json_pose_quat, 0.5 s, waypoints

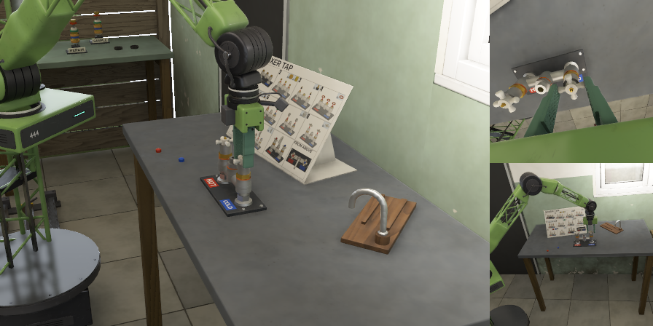R 943 -233 106, 0 0 -100, 71 -70 0, 44. Base. Camera 1435 -1300 616, -38 83 -40, 91 42 0
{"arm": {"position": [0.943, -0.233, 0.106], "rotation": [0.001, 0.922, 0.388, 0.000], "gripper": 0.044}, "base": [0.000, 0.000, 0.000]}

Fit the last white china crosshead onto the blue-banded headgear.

{"arm": {"rotation": [0.002, 0.920, 0.393, 0.000], "gripper": 0.059}}
